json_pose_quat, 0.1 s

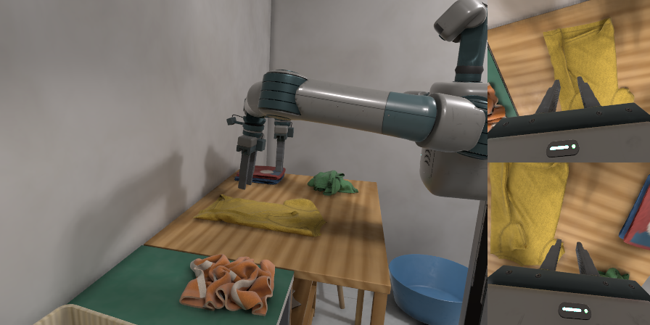R 601 -230 891, 2 6 -100, 12 -99 -6, 38. L 668 10 891, 12 0 -99, -9 -100 -1, 44. Base. Camera 334 1135 1254, 28 -93 -24, -96 -29 1
{"right": {"position": [0.601, -0.230, 0.891], "rotation": [0.031, -0.998, -0.058, -0.011], "gripper": 0.038}, "left": {"position": [0.668, 0.010, 0.891], "rotation": [0.001, -0.997, 0.043, -0.063], "gripper": 0.044}, "base": [0.000, 0.000, 0.000]}

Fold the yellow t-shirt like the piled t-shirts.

{"right": {"position": [0.654, -0.247, 0.891], "rotation": [0.026, -0.999, -0.036, -0.023]}, "left": {"position": [0.611, 0.005, 0.892], "rotation": [0.004, -0.998, 0.060, -0.037]}}
